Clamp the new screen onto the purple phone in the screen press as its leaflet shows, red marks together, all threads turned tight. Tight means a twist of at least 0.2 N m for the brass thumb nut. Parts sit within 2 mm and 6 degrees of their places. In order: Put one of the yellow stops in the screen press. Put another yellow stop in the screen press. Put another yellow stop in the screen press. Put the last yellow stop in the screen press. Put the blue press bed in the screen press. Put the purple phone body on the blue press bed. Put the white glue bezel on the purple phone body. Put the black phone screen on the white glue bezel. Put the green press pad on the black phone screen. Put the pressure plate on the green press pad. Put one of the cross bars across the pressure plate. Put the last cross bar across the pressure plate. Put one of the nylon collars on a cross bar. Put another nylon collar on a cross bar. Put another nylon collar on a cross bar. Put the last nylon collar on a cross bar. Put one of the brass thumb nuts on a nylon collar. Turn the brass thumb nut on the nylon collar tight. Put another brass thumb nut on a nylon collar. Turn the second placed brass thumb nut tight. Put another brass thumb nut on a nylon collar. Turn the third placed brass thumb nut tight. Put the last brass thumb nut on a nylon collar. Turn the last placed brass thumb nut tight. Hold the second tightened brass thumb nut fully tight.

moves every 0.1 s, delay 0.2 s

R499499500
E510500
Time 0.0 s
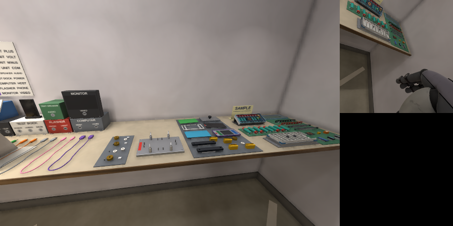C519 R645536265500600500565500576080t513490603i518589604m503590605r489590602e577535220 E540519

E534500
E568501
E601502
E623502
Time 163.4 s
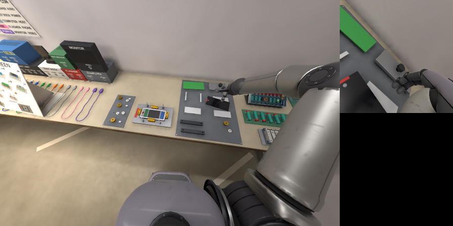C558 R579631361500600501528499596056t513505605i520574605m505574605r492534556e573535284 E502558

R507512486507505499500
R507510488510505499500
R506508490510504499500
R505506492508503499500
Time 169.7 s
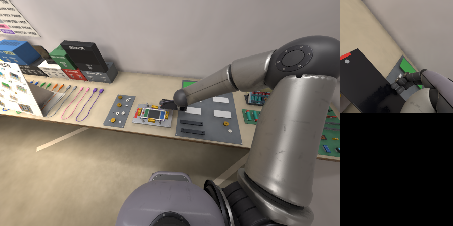C558 R510626342500600501518499598051t511508604i521570605m506573605r491536547e550528289 E502558

R441504488500498500500
R453513490
R467519493
R482518496500499501500
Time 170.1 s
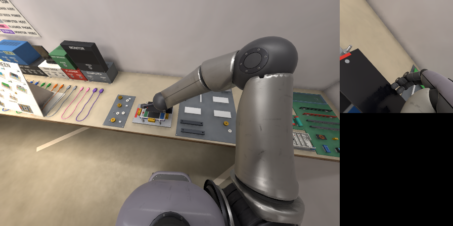C558 R490626338501600501516499599051t511508604i521570605m506573605r491536547e536530292 E502558

hold
hold
hold
hold
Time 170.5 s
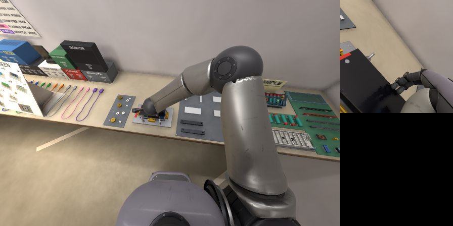C558 R482631337500600501515499599051t511508604i521570605m506573605r491536547e529535294 E502558

R500501499500503499500
R500503499500505499500
R499510499500505499500
R499516499
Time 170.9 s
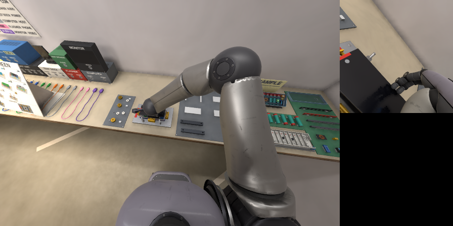C558 R482632337500600501517499599051t511508604i521570605m506573605r491536547e529535294 E502558

R500519500
R500518500501501500500
R500513500
R499508499
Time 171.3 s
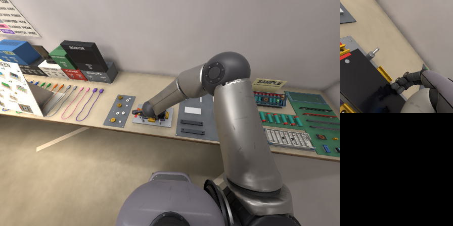C558 R482637337501600501520499598051t511508604i521570605m506573605r491536547e527538295 E502558

R499504499
hold
hold
hold
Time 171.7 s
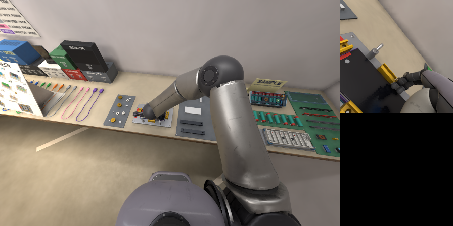C558 R482640337501600501521498598051t511508604i521570605m506573605r491536547e525540296 E502558

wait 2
Rt503522497i498490500m499490499r500500502
Rt502506500i499500500m500498500r501498505
Rt502495500i499506500m500504500r501497506
Rt502492500i500507500m500504500r500498506
Rt502491500i500507500m500505500r500500504
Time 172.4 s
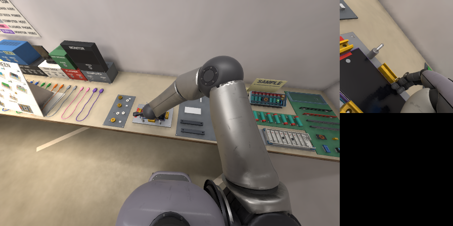C558 R482640337501600502521498598052t511508605i520571605m505574605r492534550e525541296 E502558

Rt502493500i500503500m500502500
Rt501498500
Rt500501500r500500501
hold
hold
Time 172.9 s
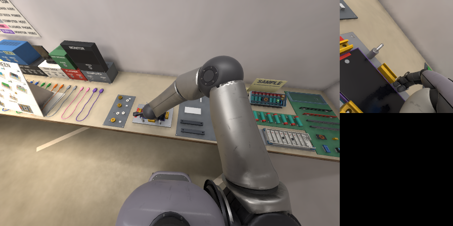C558 R482640337501600502521498598065t513500605i520578605m505578605r492533556e525541296 E502558

hold
R500496500499500500500
R500494500497500501500t499504500i500496500m500496500
R500493500t499508500i500494500m500493500
R500496499t500508500i500497500m500496500r500500499
Rt500502500i500498500m500497500r500501500
Rt500504500i500496500m500495500
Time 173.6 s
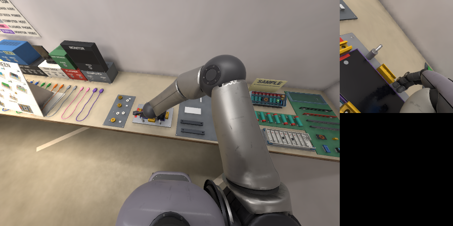C558 R482638337500600499521501598058t512504605i520575605m505574605r492533556e526540296 E502558

hold
Ri500496500
Rt501508499i500496499m500496499r500500499
Rt501518497i500491499m500491498r500500497
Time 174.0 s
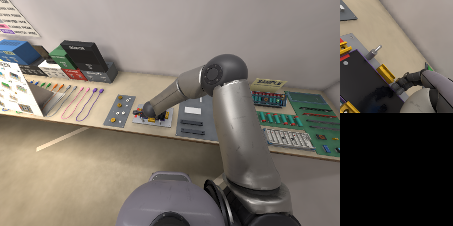C558 R482638337500600499521501598048t512509605i520570605m505569605r492534556e527540296 E502558

R499499499t500499500i500499500m500501500r500499500
R499499498m500503501
hold
R500500498
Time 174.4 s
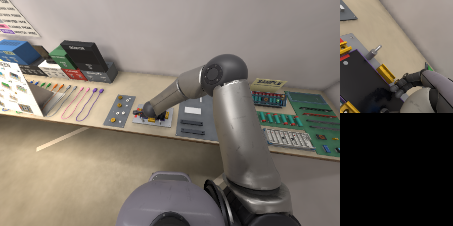C558 R482638337500600499521501598030t513521603i520564605m505563604r492534554e527540296 E502558

R500502499
R500504499
R500504499
R500504499
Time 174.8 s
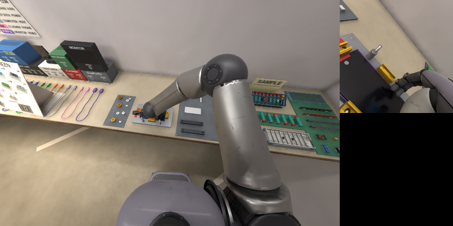C558 R482638336500600499521501598043t513511604i520567605m505567605r492533555e527540296 E502558

R500502500
R501501501
hold
R501500501
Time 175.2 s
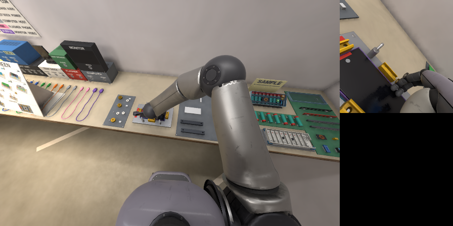C558 R482639336500600499521501598043t513511604i520567605m505567605r492533555e526540297 E502558

R501500501m500501500
Ri500501500
R500498501
R500497500
R500496500i501501500
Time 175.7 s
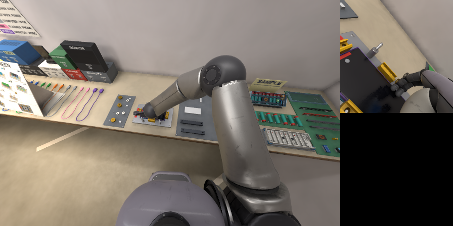C558 R482640337500600499521501598043t513511604i520567605m505567605r492533555e527540297 E502558

hold
hold
hold
Ri499500500
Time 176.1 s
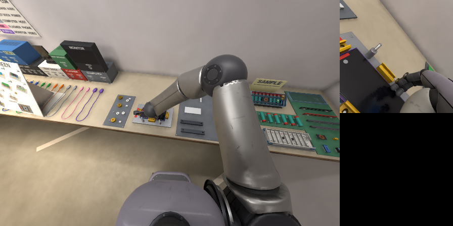C558 R482639337500600499521501598044t513511604i520568605m505568605r492533555e527540296 E502558

hold
R499495499
R499487499
R499478499
R500472499
R500474499
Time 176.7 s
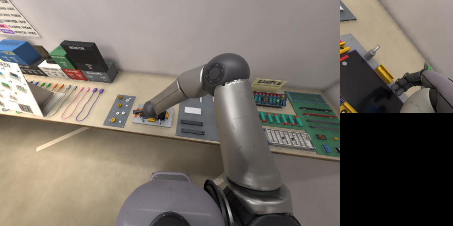C558 R482637337500600499521501598044t513511604i520568605m505568605r492533555e527539296 E502558

hold
hold
hold
hold
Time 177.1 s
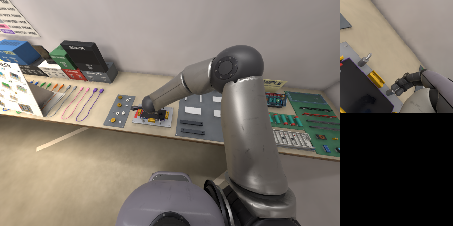C558 R482629337500600499521501598044t513511604i520568605m505568605r492533555e529534294 E502558

R500499500 B501500501
B505498511
B513496527
B519494538
B519494537
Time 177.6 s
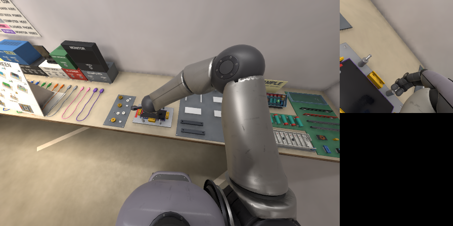C558 R482629337500600499521501598044t513511604i520568605m505568605r492533555e530534294 E502558

B512496524
hold
hold
hold
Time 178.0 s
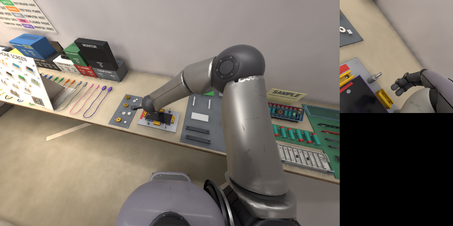C558 R482630336500600498521502598044t513511604i520568605m505568605r492533555e529534292 E502558

hold
hold
hold
hold
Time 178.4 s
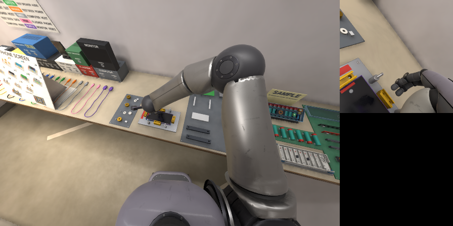C558 R482629337500600499521501598044t513511604i520568605m505568605r492533555e530534294 E502558

R502499500t500499500i500501500m500501500
R513500507t500491500i500509500m500509500
R527500515
R543500525
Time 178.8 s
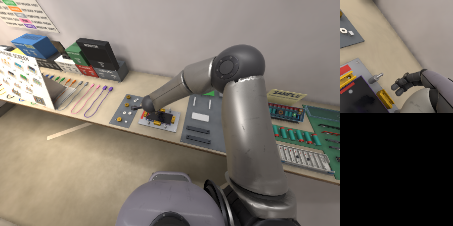C558 R482629337500600499521501598045t513511605i520568605m505568605r492533555e530534294 E502558

R554500531
R562501535
R564501536500499500500
R565501536
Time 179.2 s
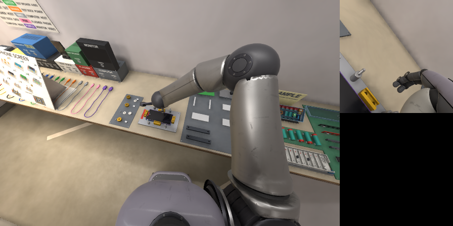C558 R493629343500600499521501598062t512502605i520577605m505576605r492533555e537534294 E502558

R565500537
R565500536
R565500537501500499500
R564501536
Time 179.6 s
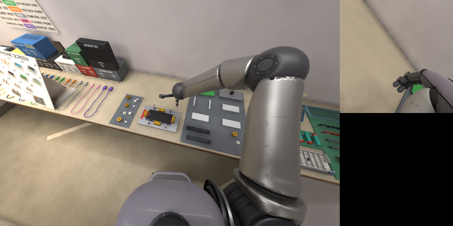C558 R514630355499600498520502598062t513502605i520577605m505577605r492533555e550535293 E502558

R564501536502499499500
R564501536
R564502536
R562505535
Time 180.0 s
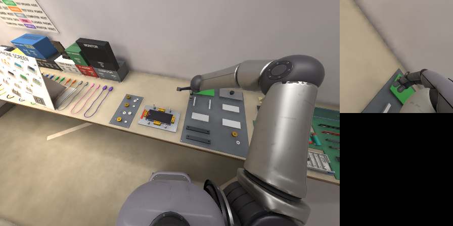C558 R535630367500600499519501598062t513502605i520577605m505577605r492533555e560539293 E502558

R558509533
R550513529
R541513523
R527510515
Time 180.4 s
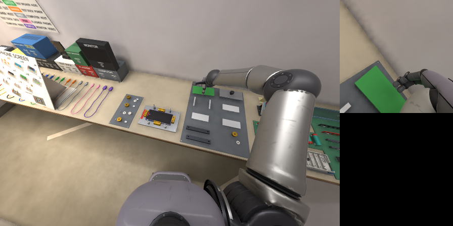C558 R554632378500600500519500598062t513502605i520577605m505577605r492533555e567548293 E502558

hold
hold
R500499500501500500500
R499499499
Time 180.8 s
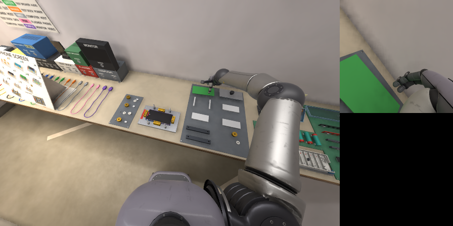C558 R565636384500600500519500598062t513502605i520577605m505577605r492533555e570558294 E502558

hold
hold
R499503499
R499507499
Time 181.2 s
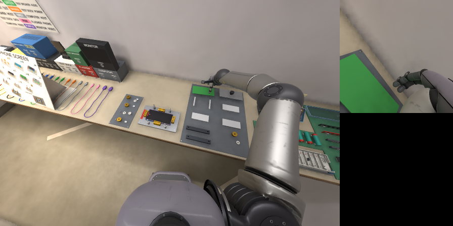C558 R566636384500600501519499598062t513502605i520577605m505577605r492533555e570558294 E502558

R499514499
R500517499
R500517499
R500514499t500504500i500495500m500496500
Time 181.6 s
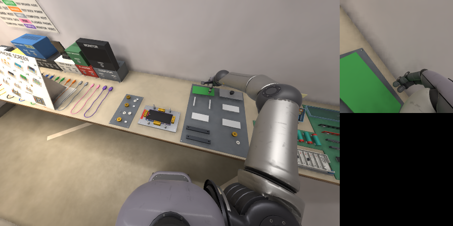C558 R566638384500600501519499598062t513502605i520577605m505577605r492533555e570559295 E502558

R499508500t500505500i500494500m500495500
Rt500505500m500495500
Rt500505500i500494500m500500501
Rt500505500
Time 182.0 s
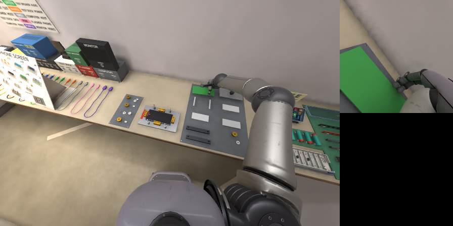C558 R566642384500600501519499598058t513503604i520574605m505575605r492533555e569562296 E502558

Rt500505500i500499500
Rt500505500
Rt501506500i500497500m500497500
Rt501517499i500491500m500491499r500501498
Rt502528496i499485499m500486498r500500497
Rt502531495i499484499m500485498
R499501498r500500498
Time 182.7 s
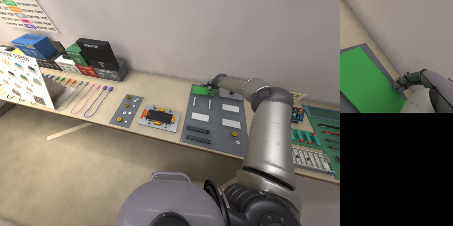C558 R566642385500600501519499598055t512506604i520572605m505574605r492534555e569562296 E502558

R499497498r500500498
R499492498t503531494r500500498
R499486499r500500498
R496476498
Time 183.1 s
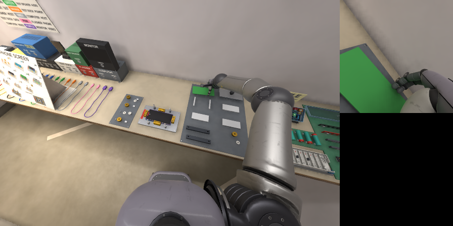C558 R566642384500600501519499598054t511506605i520572606m506574605r492534552e569562296 E502558

R492468494r500500498
R489468491
R486475489
R484484488r500501499
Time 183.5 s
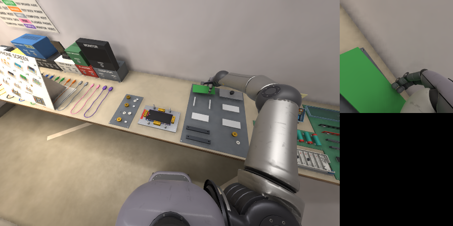C558 R565637384500600501519499598054t511507605i520572606m506575605r492534550e570558294 E502558

R483491487500501500500
R482493487
R482494487
R482495487r500501499
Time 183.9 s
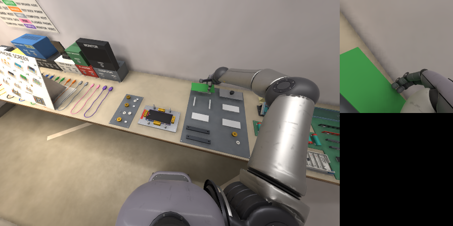C558 R561630380500600501519499598054t511507605i520572606m506575605r492535548e571551292 E502558

R482496486
R482497486500501500500e490484498
R481497486e489485499
R481497486e490486499
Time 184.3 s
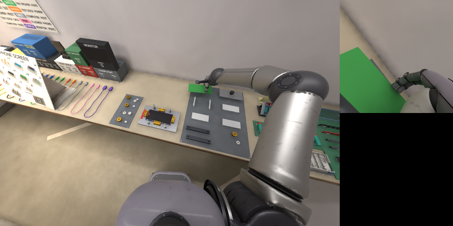C558 R555629377500600501520499598054t511507605i520572606m506575605r492535547e569546292 E502558

R480497485
R480497484
R478497484500501500500
R477496483
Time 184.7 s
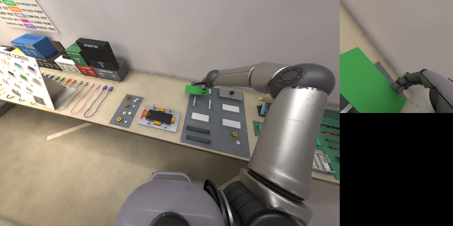C558 R550629372500600501521499598054t511507605i520572606m506575605r492536547e566541291 E502558

R476497482
R475496481500501500500
R473497480
R470496478500501500500
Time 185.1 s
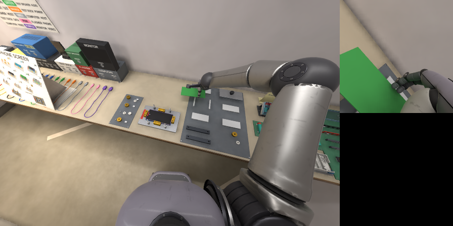C558 R543628367500600501521499598054t511507605i520572606m506575605r492536547e563538290 E502558

R468496477
R466496475500501500500
R463496473500502500500
R461497471
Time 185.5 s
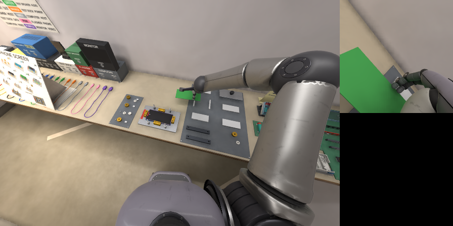C558 R534627361500600501522499597054t511507605i520572606m506575605r492536547e560534290 E502558

R458497469
R456497467
R453498465499501500500
R452499464
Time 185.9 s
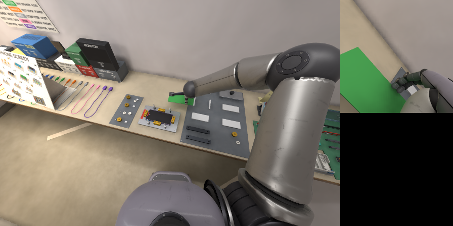C558 R522626353500600501524499597054t511507605i520572606m506575605r492536547e555531290 E502558

R451499463
R451500464
R452502464
R459508469
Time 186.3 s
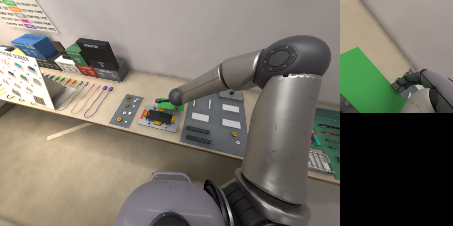C558 R507626342500600501525499597054t511507605i520572606m506575605r492536547e546529290 E502558

R470517477500501500500
R481520486
hold
R496507497
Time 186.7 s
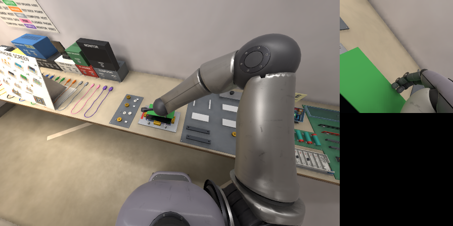C558 R494628332500600501525499597054t511507605i520572606m506575605r492536547e536529291 E502558

hold
hold
hold
R500500499500501500500
